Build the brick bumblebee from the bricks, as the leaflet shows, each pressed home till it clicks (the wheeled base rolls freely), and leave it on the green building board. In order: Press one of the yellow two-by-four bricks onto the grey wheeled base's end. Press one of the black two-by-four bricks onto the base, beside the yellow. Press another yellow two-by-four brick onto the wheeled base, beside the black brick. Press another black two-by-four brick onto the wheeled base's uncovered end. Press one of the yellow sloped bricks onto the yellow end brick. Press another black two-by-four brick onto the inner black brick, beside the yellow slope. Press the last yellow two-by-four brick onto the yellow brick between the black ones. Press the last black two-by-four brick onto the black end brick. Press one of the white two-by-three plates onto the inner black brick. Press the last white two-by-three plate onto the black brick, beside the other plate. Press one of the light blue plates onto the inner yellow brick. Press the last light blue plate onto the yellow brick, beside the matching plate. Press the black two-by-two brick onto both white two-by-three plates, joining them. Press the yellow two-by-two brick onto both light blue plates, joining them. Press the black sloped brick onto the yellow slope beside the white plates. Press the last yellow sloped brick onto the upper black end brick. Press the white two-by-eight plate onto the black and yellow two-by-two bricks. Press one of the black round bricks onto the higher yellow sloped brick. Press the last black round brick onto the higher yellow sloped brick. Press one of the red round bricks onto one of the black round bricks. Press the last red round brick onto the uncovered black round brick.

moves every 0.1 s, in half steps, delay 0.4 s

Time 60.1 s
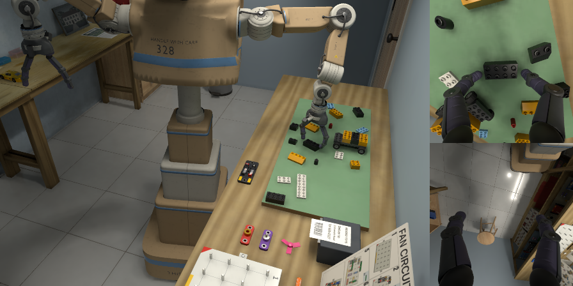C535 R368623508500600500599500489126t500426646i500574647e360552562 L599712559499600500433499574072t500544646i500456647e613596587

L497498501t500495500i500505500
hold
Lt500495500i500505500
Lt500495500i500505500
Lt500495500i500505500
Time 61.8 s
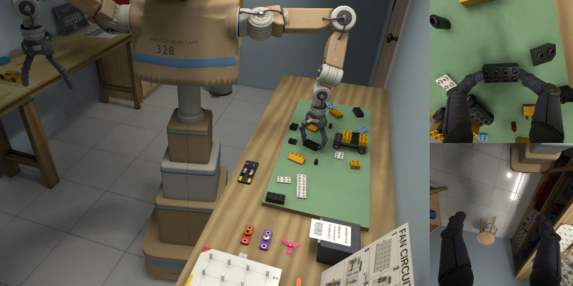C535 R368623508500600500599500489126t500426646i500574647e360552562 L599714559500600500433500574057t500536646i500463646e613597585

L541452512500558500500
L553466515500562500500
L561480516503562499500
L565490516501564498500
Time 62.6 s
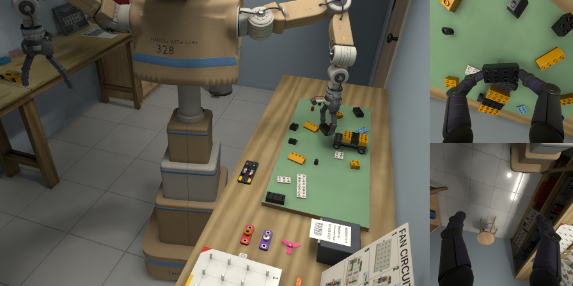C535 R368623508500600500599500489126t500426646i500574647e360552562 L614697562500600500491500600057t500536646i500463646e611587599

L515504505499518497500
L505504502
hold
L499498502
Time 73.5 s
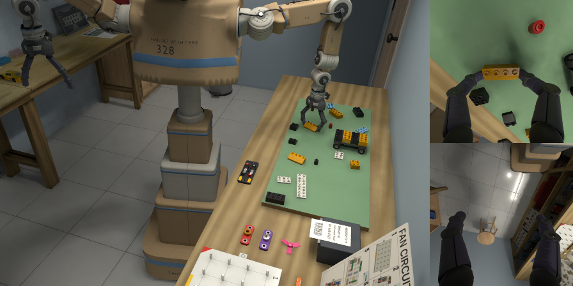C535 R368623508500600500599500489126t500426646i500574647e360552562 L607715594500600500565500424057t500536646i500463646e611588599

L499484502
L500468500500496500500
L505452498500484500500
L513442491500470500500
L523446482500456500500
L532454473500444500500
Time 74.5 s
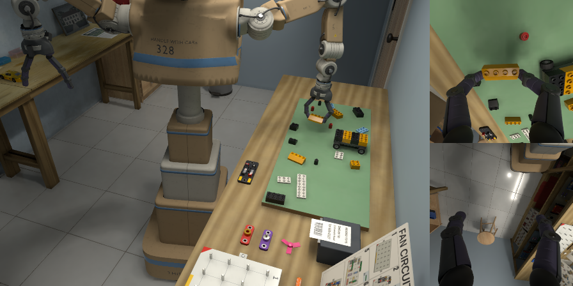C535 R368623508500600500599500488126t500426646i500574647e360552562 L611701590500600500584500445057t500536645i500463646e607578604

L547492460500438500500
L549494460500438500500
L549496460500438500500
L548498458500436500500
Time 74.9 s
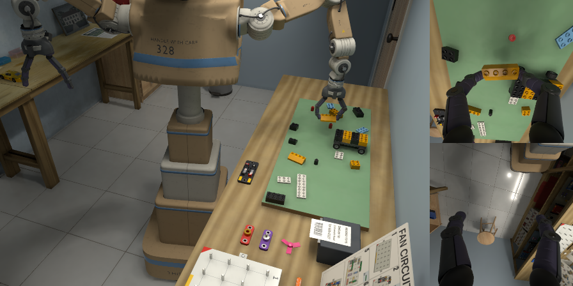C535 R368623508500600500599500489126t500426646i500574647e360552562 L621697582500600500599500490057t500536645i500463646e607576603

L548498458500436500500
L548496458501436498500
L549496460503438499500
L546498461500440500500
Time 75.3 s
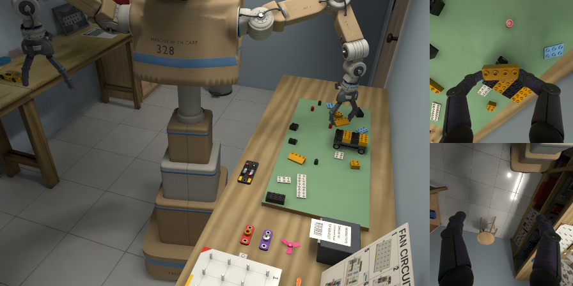C535 R368623508500600500599500489126t500426646i500574647e360552562 L632696572499600500593501537056t500536645i500463646e609581599

L542498464498444499500
L536498468501452498500
L522502479501468498500
L512506492500484500500
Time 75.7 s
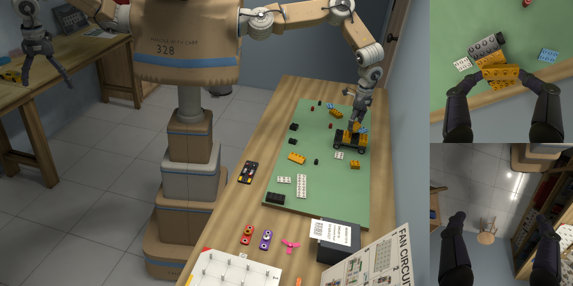C535 R368623508500600500599500489126t500426646i500574647e360552562 L643696563498600501565501576056t500536645i500463646e612588591

L505504498498494499500
L499500502499498497500
hold
L497498501
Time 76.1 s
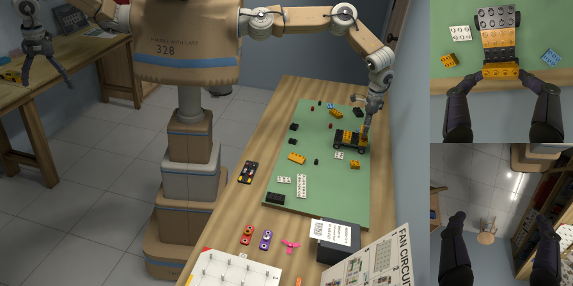C535 R368623508500600500599500489126t500426646i500574647e360552562 L650697557498600500538501593056t500536645i500463646e613594583

hold
hold
hold
L499502502
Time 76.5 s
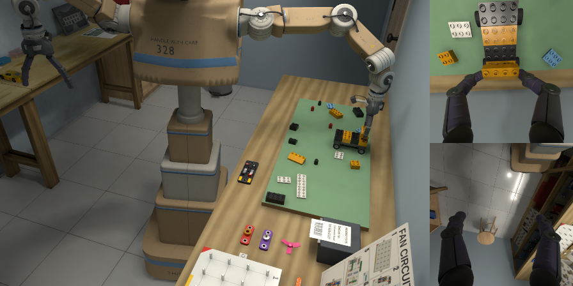C535 R368623508500600500599500488126t500426646i500574647e360552562 L651698556499600500536501593056t500536645i500463646e613595583

L499506502
L497508501
L498506504
L498502504
L499500502
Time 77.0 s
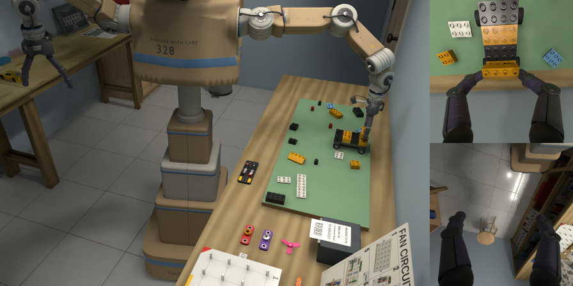C535 R368623508500600500599500489126t500426646i500574647e360552562 L651698556499600500536501593056t500536645i500463646e613596582

hold
hold
hold
L497496503
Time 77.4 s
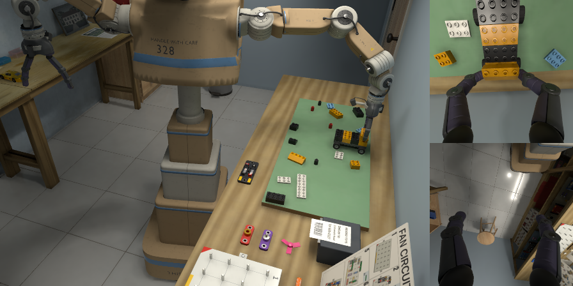C535 R368623508500600500599500489126t500426646i500574647e360552562 L651700556499600500536501593056t500536645i500463646e613597581

hold
L499496502499500502500
hold
L498498504
L497498503
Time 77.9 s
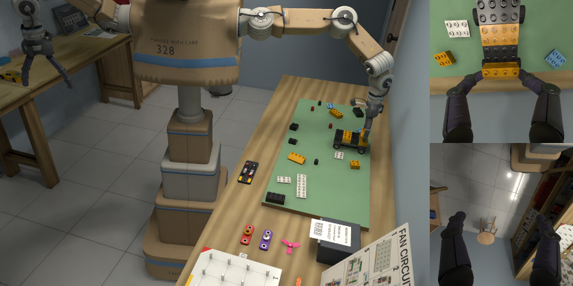C535 R368623508500600500599500489126t500426646i500574647e360552562 L651700556499600500536501593056t500536645i500463646e613597581

hold
hold
L498498504
L498500505
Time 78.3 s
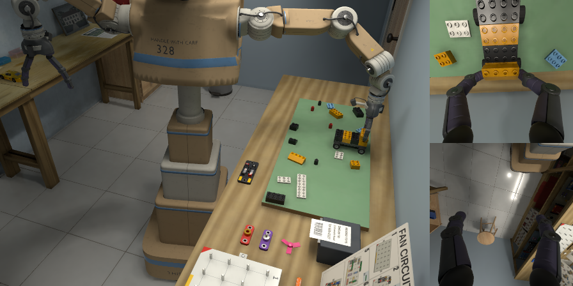C535 R368623508500600500599500489126t500426646i500574647e360552562 L651701556498600500536501593056t500536645i500463646e613597581

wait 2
L497498501
L497500501
L497502501
L499506502
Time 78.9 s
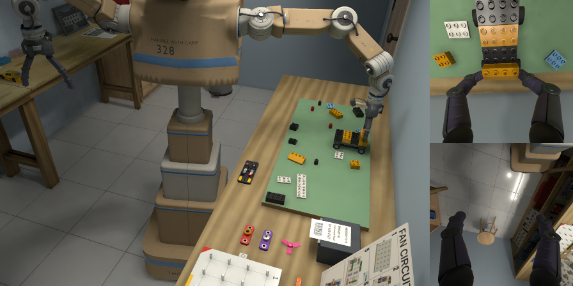C535 R368623508500600500599500489126t500426646i500574647e360552562 L651701557498600500536501593056t500536645i500463646e613597581

L498512504
L497518503
L497520503
L499522502
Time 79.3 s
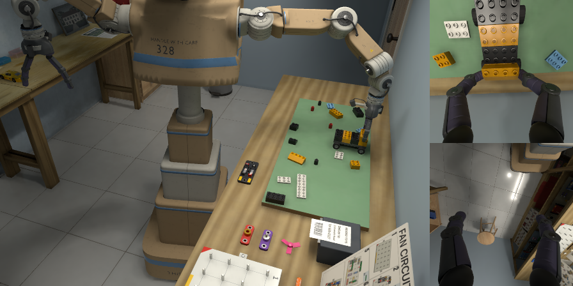C535 R368623508500600500599500489126t500426646i500574647e360552562 L651701556498600499536501593056t500536645i500463646e613597581

hold
hold
hold
hold
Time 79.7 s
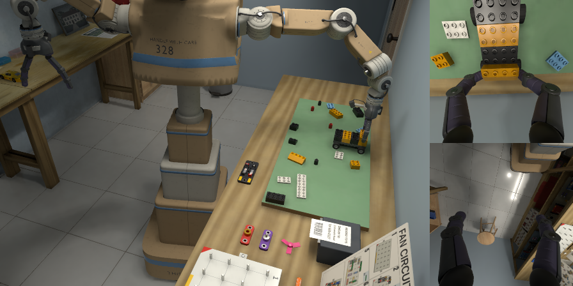C535 R367624508500600500599500489126t500426646i500574647e360552562 L651703557499600499536501593056t500535645i500462646e613598580

L498508499
L498500499t500476494i500538489
L500500500t500491499i500514499
Lt500501500i500499500
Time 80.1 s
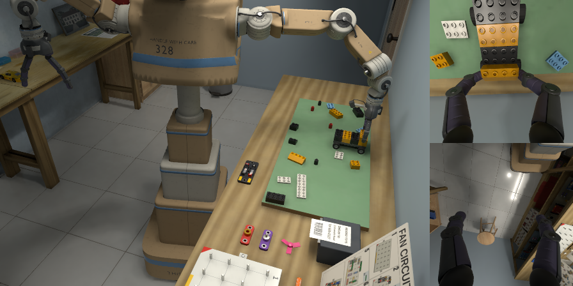C535 R367624508500600500599500489126t500426646i500574647e360552562 L651703557499600499536501593056t500534645i500462646e613598580

Lt500503500i500497500
Lt500504500i500495500
Lt500507500i500495500
Lt500507500i500497500
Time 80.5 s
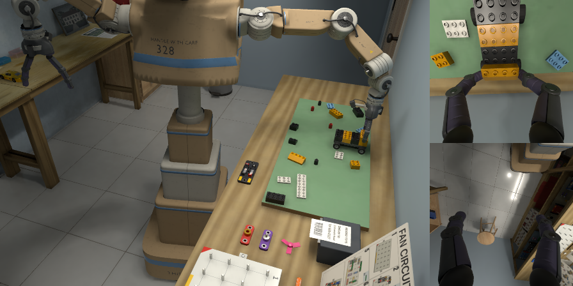C535 R368623508500600500599500489126t500426646i500574647e360552562 L651702557498600499536501593058t500536645i500461646e613598580

Lt500504500i500499500
Lt500501501
Li500501500
hold
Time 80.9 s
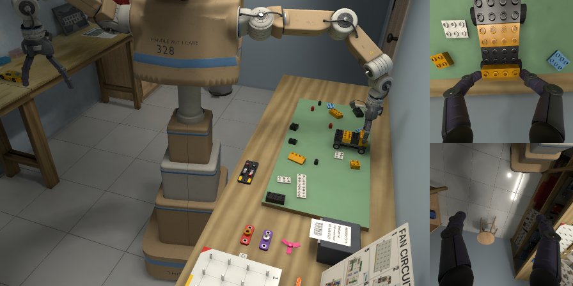C535 R368623508500600500599500489126t500426646i500574647e360552562 L651703556498600500536501593069t500542645i500456646e613598580

hold
L497484503
L496470500i500499500
L489454495500504500500
L476446485500510500500
L447468463500522500500
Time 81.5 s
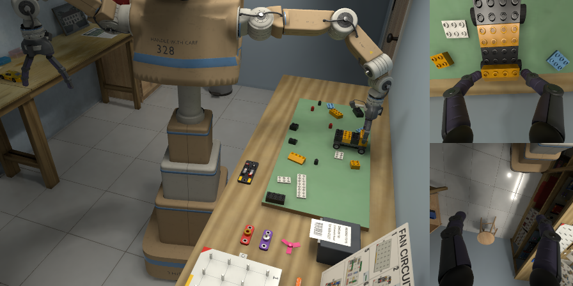C535 R368623508500600500599500489126t500426646i500574647e360552562 L651703556498600499536501593071t500544646i500456646e613598580

L420494444500534500500e500504496
L411504435500538500500e500514485
L406506431500540500500e500518476
L407508434500538500500
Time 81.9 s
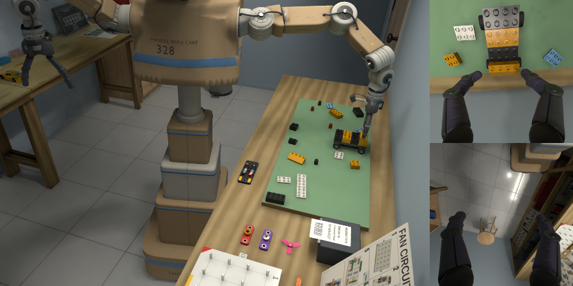C535 R368623508500600500599500489126t500426646i500574647e360552562 L648694555499600499540501592072t500544646i500456646e613593584

L407506434500538500500
L406506431500540500500
L407508434499540502500
L405508433499540502500
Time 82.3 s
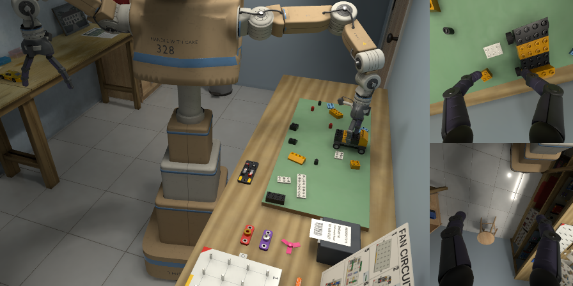C535 R368623508500600500599500489126t500426646i500574647e360552562 L630695541499600500563500577072t500544646i500456646e613594582

L405506433500540500500
L409506435500538500500
L411506435500536500500
L409506435498538499500e457528415
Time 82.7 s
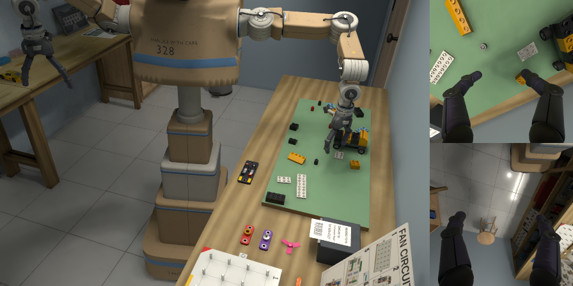C535 R368623508500600500599500488126t500426646i500574647e360552562 L610697526499600500583500555072t500544646i500456646e612601572

L407506434498538499500e451512414
L407506434500538500500e440502409
L407504434500540500500e431498410
L411504434498538499500e425502418
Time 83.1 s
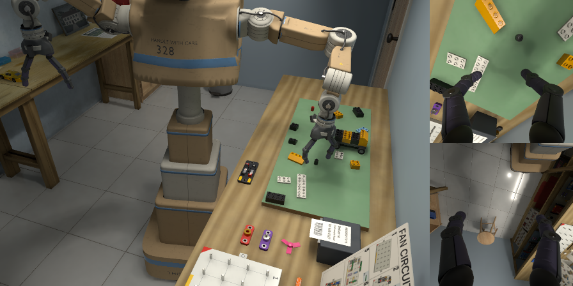C535 R368623508500600500599500489126t500426646i500574647e360552562 L590699510499600501596500528072t500544646i500456646e606609556

L412506436498536499500e417510425
L418506443498534499500e417510436
L431506453498530499500e426506451
L458510472497518501500
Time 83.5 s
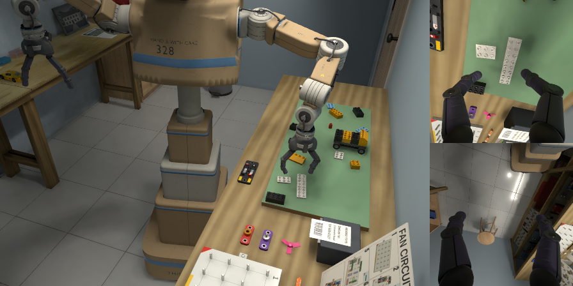C535 R368623508500600500599500489126t500426646i500574647e360552562 L569701495499600501600501498072t500544646i500456646e594611537

L483514488497508501500
L495512498
hold
hold
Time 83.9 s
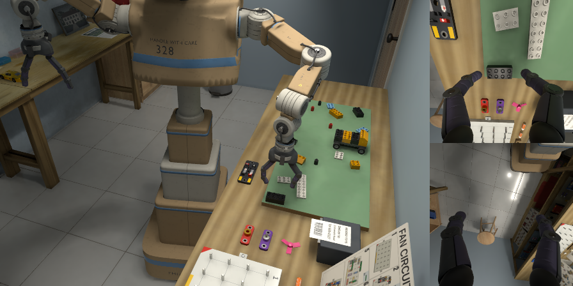C535 R367623508500600500599500489126t500426646i500574647e360552563 L552703482500600501596500472072t500544646i500456646e577612523

L501498503
hold
hold
hold
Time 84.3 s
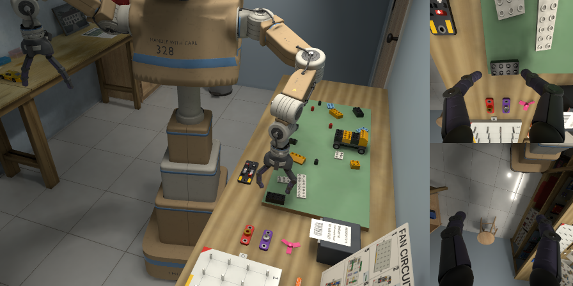C535 R367623508500600500599500489126t500426646i500574647e360552563 L549706480500600500595500469072t500544646i500456646e574614522

hold
hold
L500498504
hold
L501496503
L501496503
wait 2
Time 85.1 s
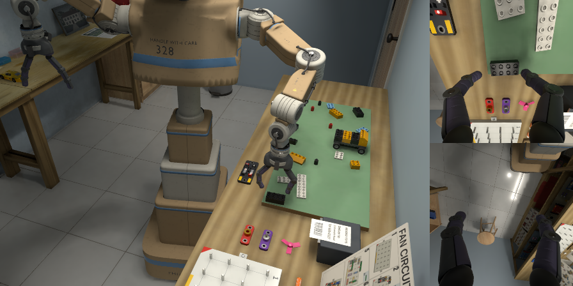C535 R367623508500600500599500489126t500426646i500574647e360552563 L549706480500600500595500469072t500544646i500456646e574614522

L503498499
L507500494500498500500
L507506494
L503514497
L501524498
L501530503
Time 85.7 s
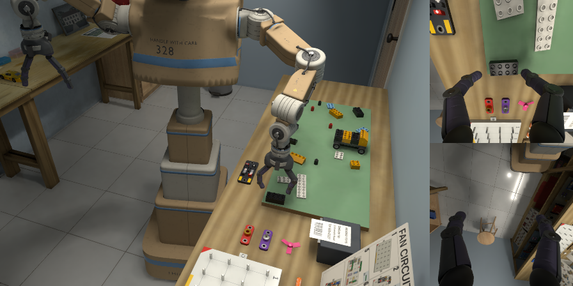C535 R367623508500600500599500489126t500426646i500574647e360552563 L550706479500600500595500469072t500544646i500456646e574614522

L500524504
L501516503
L501508503
hold
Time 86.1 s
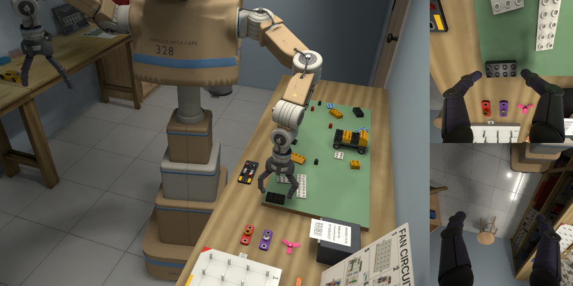C535 R367623508500600500599500489126t500426646i500574647e360552563 L551711478500600500595501470072t500544646i500456646e572616521

hold
Lt500495500i500505500
hold
Lt500495500i500505500
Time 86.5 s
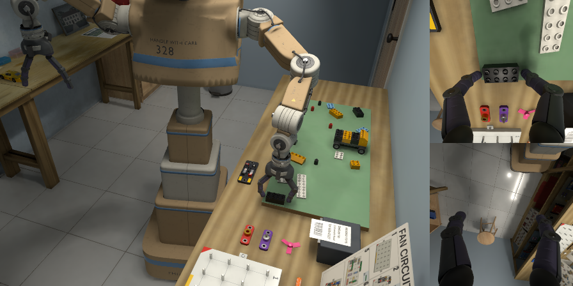C535 R367623508500600500599500489126t500426646i500574647e360552563 L551714478500600500595500470072t500544646i500456646e571618521

Lt500495500i500505500
Lt500495500i500505500
Lt500499500i500502500
Lt500488498i500519497
Lt500476494i500536490
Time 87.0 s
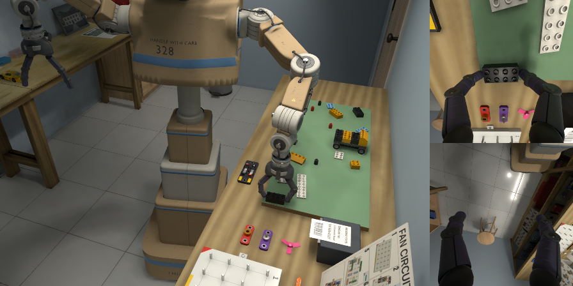C535 R367623508500600500599500489126t500426646i500574647e360552563 L551714478500600500595500470063t500540646i500460646e571618521

Lt500467489i500547482
hold
Lt500466488i500547481
Lt500467489
hold
L498494504
L500482504
L502466505500498500500
L511442514500490500500
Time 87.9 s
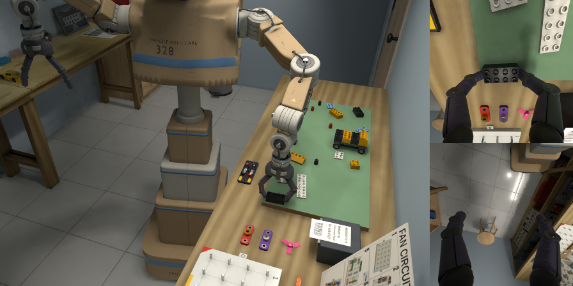C535 R367623508500600500599500489126t500426646i500574647e360552563 L551714478500600500595500470057t500536646i500463646e571618521

L524422524500482500500e543452513
L548422544500472500500e561440525
L569436566502464501500
L583456579502458501500
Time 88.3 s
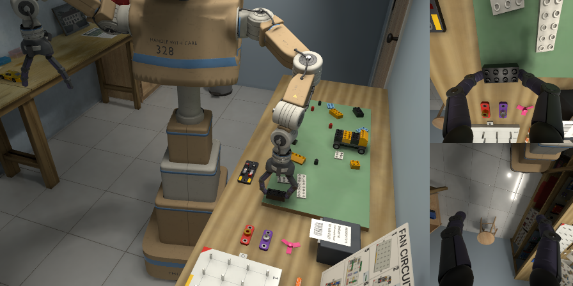C535 R367623508500600500599500489126t500426646i500574647e360552563 L551709479500600500596500471057t500536646i500463646e572616521

L592472583502458501500
L592486583502458501500
L590496582502458501500
L588498582502460501500
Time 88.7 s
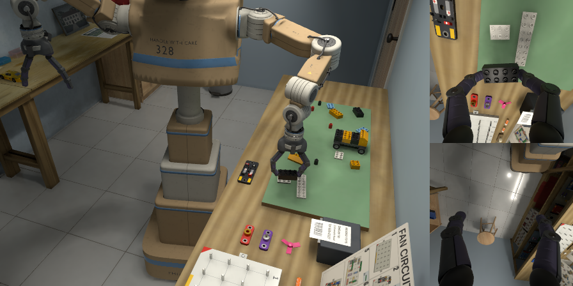C535 R367623508500600500599500489126t500426646i500574647e360552563 L563694489500600499600500494056t500536646i500463646e587606529

L589496584502458501500
L591496585502458501500
L591498585501458498500
L591498585501458498500
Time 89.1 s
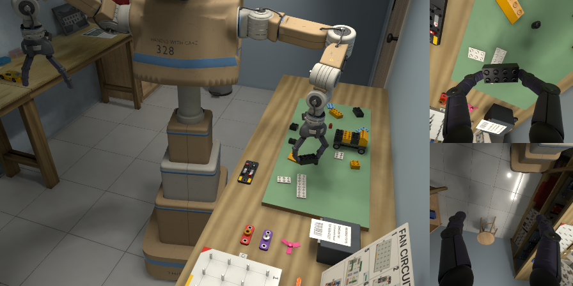C535 R368623508500600500599500489126t500426646i500574647e360552562 L583692507500600499597500526056t500536646i500463646e604604549

L588496582500460500500
L590496582500460500500
L591496585501458498500e503492567
L589496584501458498500e498496558
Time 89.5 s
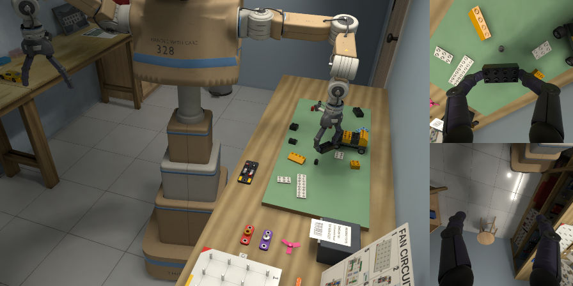C535 R368623508500600500599500489126t500426646i500574647e360552562 L604692525500600500583500555056t500536646i500463646e612601571

L585498580500460500500e497494545
L579498573501464498500e499494532
L570496564501468498500
L546500545501478498500
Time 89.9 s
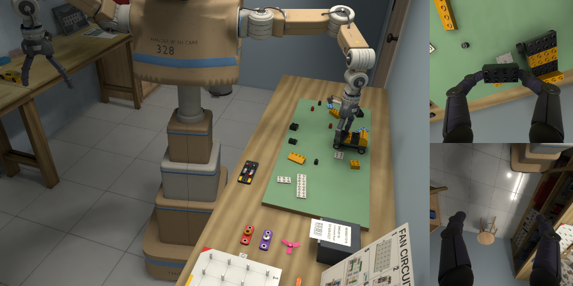C535 R368623508500600500599500489126t500426646i500574647e360552562 L624692543500600500562500579056t500536646i500463646e613598588

L524504524499488497500
L508504510
L500502504
L498500504500500500500
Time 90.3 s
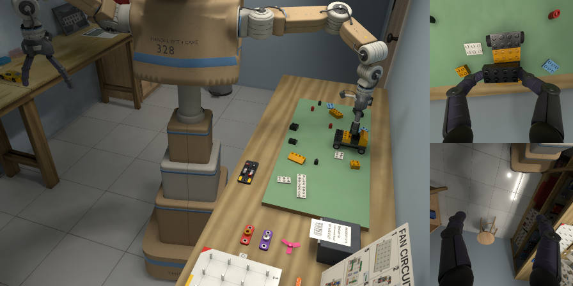C535 R368623508500600500599500489126t500426646i500574647e360552562 L641693558500600500539500592056t500536646i500463646e612597595

hold
L497496501
hold
hold
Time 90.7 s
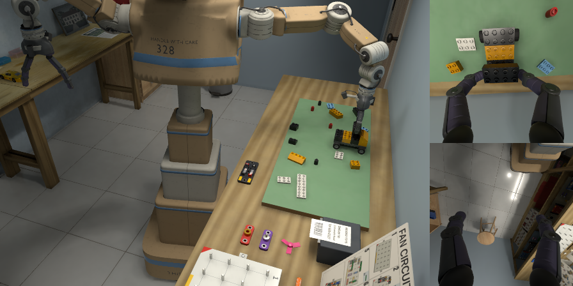C535 R368623508500600500599500489126t500426646i500574647e360552562 L643694560501600500537500593056t500536646i500463646e612597596

hold
hold
hold
L497496501
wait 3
L497504501
L497512501
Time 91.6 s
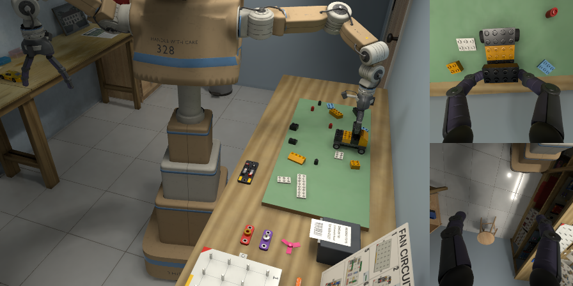C535 R368623508500600500599500489126t500426646i500574647e360552562 L643694560500600500536500593056t500536646i500463646e612597596

L500516500
L499518502
L497514501
L499508502
L498504504
